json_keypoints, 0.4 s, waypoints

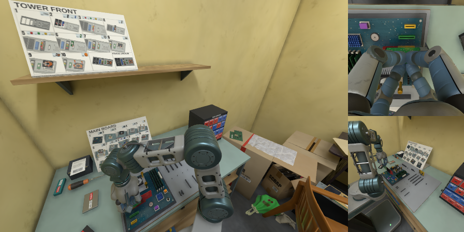R 352 153 151, 1 0 -100, 70 72 0, 0, tips 0 -9 155, 9 0 156, 0 9 156, -9 0 156. Base. Camera 18 118 739, 76 -44 -48, -50 -87 0
{"arm": {"points": [351.3, 153.5, 270.6, 344.9, 146.2, 150.6, 358.9, 160.5, 150.6], "thumb": [0.0, -9.3, 155.5], "index": [9.4, 0.0, 156.1], "middle": [0.0, 9.5, 156.2], "ring": [-9.5, 0.0, 156.0]}, "base": [0.0, 0.0, 0.000]}

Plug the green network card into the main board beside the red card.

{"arm": {"points": [350.3, 153.8, 233.7, 343.1, 146.9, 113.7, 356.9, 161.4, 113.8], "thumb": [0.0, 24.7, 126.6], "index": [-38.1, 0.0, 104.5], "middle": [0.0, -38.1, 104.3], "ring": [37.4, 0.0, 105.1]}, "base": [0.0, 0.0, -0.001]}
